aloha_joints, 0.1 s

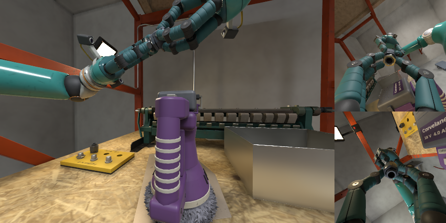R joints 78 61 -31 124 90 -49 -143, 420 9 1253, 34 88 -33, -44 -16 -88, 20, tips 0 -19 144, 12 21 146, -12 16 146. L joints 81 62 -68 90 20 68 132, 435 46 1236, -33 -89 30, -81 11 -57, 26, tips 0 22 145, 12 -22 147, -12 -20 146. Torso joints 479. Base. Camera 198 1 1105, 100 1 -1, 1 -100 0
[1.408, 1.077, -1.185, 1.563, 0.342, 1.180, 2.305, 0.20, 0.000, 0.022, 0.145, 0.012, -0.022, 0.147, -0.012, -0.020, 0.146, 1.358, 1.073, -0.542, 2.169, 1.564, -0.851, -2.503, 0.16, 0.000, -0.019, 0.144, 0.012, 0.021, 0.146, -0.012, 0.016, 0.146, 0.479, 0.000, 0.000, 0.000]

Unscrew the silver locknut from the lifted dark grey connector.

[1.409, 1.077, -1.185, 1.563, 0.342, 1.180, 2.305, 0.27, 0.000, 0.026, 0.145, 0.012, -0.026, 0.147, -0.012, -0.025, 0.146, 1.358, 1.073, -0.542, 2.169, 1.564, -0.851, -2.502, 0.04, 0.000, -0.003, 0.138, 0.012, 0.003, 0.139, -0.012, 0.009, 0.143, 0.479, 0.000, 0.000, 0.000]
